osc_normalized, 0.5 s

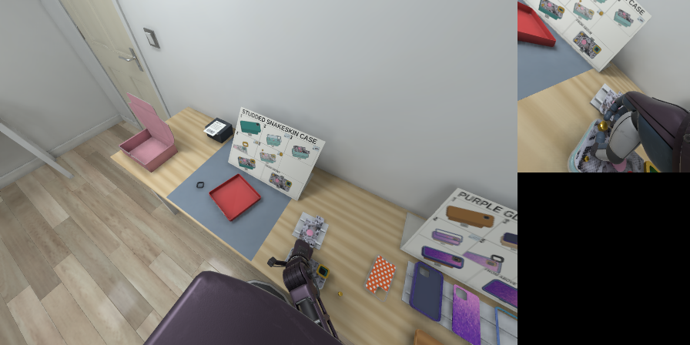R 330 24 42, 7 6 -100, 99 10 7, 12, tips 14 22 90, 14 57 91, 5 36 62, -8 34 56, -18 33 50. Base. Camera 110 40 771, 49 34 -80, 56 -83 0

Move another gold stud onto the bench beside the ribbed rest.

[-0.002, -0.001, -0.001, 0.000, 0.000, 0.000, 0.94, 0.001, 0.036, 0.002, 0.006, -0.058, 0.000, 0.000, 0.000, 0.000, 0.000, 0.000, 0.000, 0.000, 0.000, 0.000, 0.000, 0.000, 0.000]
